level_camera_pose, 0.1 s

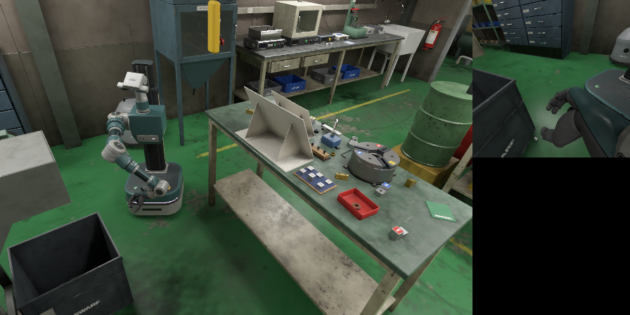R -523 1210 1159, -45 77 -46, -72 0 70, 34, tips 15 22 125, 24 71 125, 6 72 125, -10 40 66, -22 39 60. Base. Camera 1618, 3 58 82, 100 -6 0
R369802540455577454428500570034t500500500i500500500m500500500r500500500l500500500 B500500500

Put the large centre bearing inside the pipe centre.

R369808540455577454428500570034m500500499l500500499
